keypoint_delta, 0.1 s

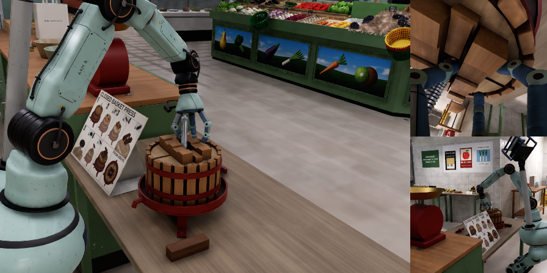R -17 471 1167, 15 92 -37, 88 5 48, 58, tips 0 -38 146, 30 18 146, -32 19 146. Base. Camera 701, 2 37 93, 100 -4 0

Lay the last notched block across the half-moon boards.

R500499500496500498504500502t500501500i504501501m500500500 B500500500
